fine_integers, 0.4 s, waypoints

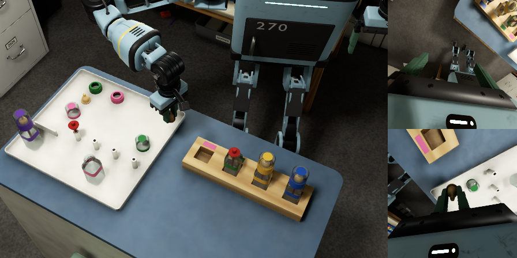R 354 -334 933, 0 -1 -100, 80 -60 1, 21. L 273 207 1197, 0 0 -100, 0 -100 0, 110. Base. Camera 1187 -163 2019, -59 -7 -81, -12 99 0
35433,-33366,93295,28014,14065,0,2103,27280,20677,119674,31396,-7,30,11000,0,0,0

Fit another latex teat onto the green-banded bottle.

41623,-19403,94850,25916,17669,69,1974,27275,20653,119670,31386,-10,43,11000,-1,3,-1
